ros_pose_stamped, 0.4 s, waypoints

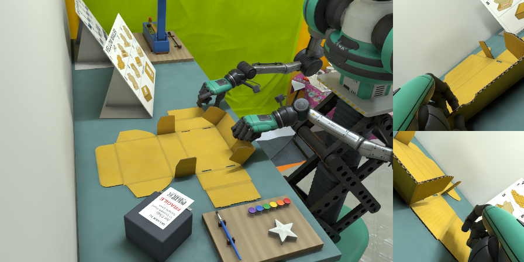R 480 -211 17, 48 -1 -88, 83 32 45, 31, tips 16 15 107, 16 78 108, 6 44 74, -10 40 66, -21 39 60. L 445 34 32, 48 -7 -87, -87 10 -48, 0, tips 18 -37 105, 20 -52 104, 6 -44 69, -10 -41 61, -21 -40 55. Base. Camera 866 865 689, -26 -79 -56, -96 29 4
right_pose: {position: {x: 0.4797, y: -0.2113, z: 0.0170}, orientation: {x: 0.567, y: 0.785, z: 0.140, w: 0.204}}
right_gripper: {position: 0.0306}
right_thumb: {thumb_x: 0.0162, thumb_y: 0.0153, thumb_z: 0.1071}
right_index: {index_x: 0.0158, index_y: 0.0783, index_z: 0.1078}
right_middle: {middle_x: 0.0060, middle_y: 0.0436, middle_z: 0.0742}
right_ring: {ring_x: -0.0098, ring_y: 0.0402, ring_z: 0.0663}
right_little: {little_x: -0.0215, little_y: 0.0392, little_z: 0.0597}
left_pose: {position: {x: 0.4454, y: 0.0342, z: 0.0323}, orientation: {x: -0.643, y: 0.723, z: -0.192, w: 0.161}}
left_gripper: {position: 0.0000}
left_thumb: {thumb_x: 0.0180, thumb_y: -0.0368, thumb_z: 0.1053}
left_index: {index_x: 0.0197, index_y: -0.0516, index_z: 0.1044}
left_middle: {middle_x: 0.0062, middle_y: -0.0440, middle_z: 0.0692}
left_ring: {ring_x: -0.0098, ring_y: -0.0407, ring_z: 0.0610}
left_little: {little_x: -0.0211, little_y: -0.0398, little_z: 0.0549}
base: {forward: 0.0000, left: 0.0000, turn_left: 0.000}

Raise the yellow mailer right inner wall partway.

right_pose: {position: {x: 0.4917, y: -0.2129, z: 0.0170}, orientation: {x: 0.567, y: 0.785, z: 0.140, w: 0.204}}
right_gripper: {position: 0.0298}
right_thumb: {thumb_x: 0.0156, thumb_y: 0.0150, thumb_z: 0.1068}
right_index: {index_x: 0.0154, index_y: 0.0788, index_z: 0.1084}
right_middle: {middle_x: 0.0060, middle_y: 0.0438, middle_z: 0.0744}
right_ring: {ring_x: -0.0099, ring_y: 0.0395, ring_z: 0.0663}
right_little: {little_x: -0.0215, little_y: 0.0387, little_z: 0.0592}
left_pose: {position: {x: 0.4454, y: 0.0342, z: 0.0643}, orientation: {x: -0.642, y: 0.725, z: -0.191, w: 0.161}}
left_thumb: {thumb_x: 0.0191, thumb_y: -0.0501, thumb_z: 0.0975}
left_index: {index_x: 0.0212, index_y: -0.0422, index_z: 0.0995}
left_middle: {middle_x: 0.0062, middle_y: -0.0442, middle_z: 0.0660}
left_ring: {ring_x: -0.0098, ring_y: -0.0417, ring_z: 0.0571}
left_little: {little_x: -0.0213, little_y: -0.0410, little_z: 0.0518}
base: {forward: -0.0003, left: 0.0000, turn_left: 0.000}
